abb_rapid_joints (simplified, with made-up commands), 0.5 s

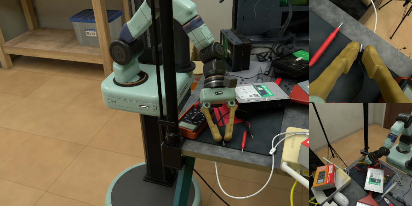R joints -83 32 113 -83 40 -51, 248 347 21, 68 30 -67, 40 -92 0, 7. Torso joints 538. Camera 908 479 541, -77 -36 -53, -38 92 -8
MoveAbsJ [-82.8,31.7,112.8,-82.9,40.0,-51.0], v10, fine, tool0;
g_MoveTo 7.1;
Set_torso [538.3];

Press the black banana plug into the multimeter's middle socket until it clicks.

MoveAbsJ [-89.1,23.5,111.2,-66.2,51.2,-60.2], v150, fine, tool0;
g_MoveTo 8.0;
